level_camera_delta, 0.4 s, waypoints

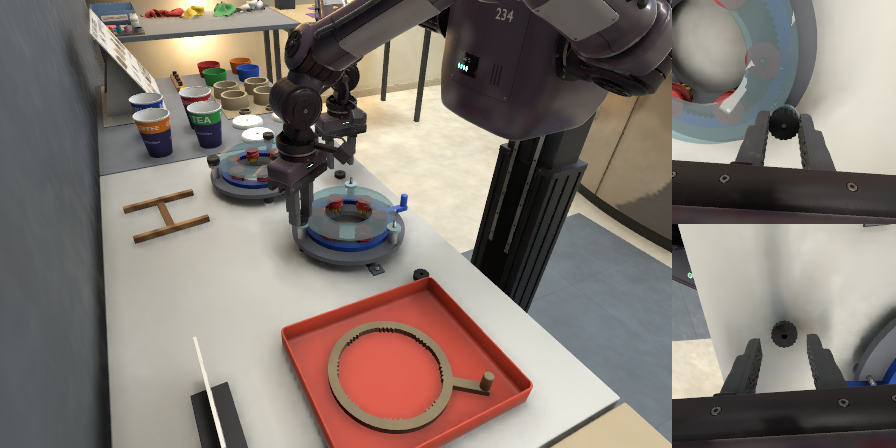R 16 472 906, 0 100 0, -90 0 -43, 42. L -60 436 627, 0 100 0, -53 0 -85, 27. Base. Camera 519, 1 59 81, 100 -1 0

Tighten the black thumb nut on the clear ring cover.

R499500500500501500500 L501500499500602500483 B500500500
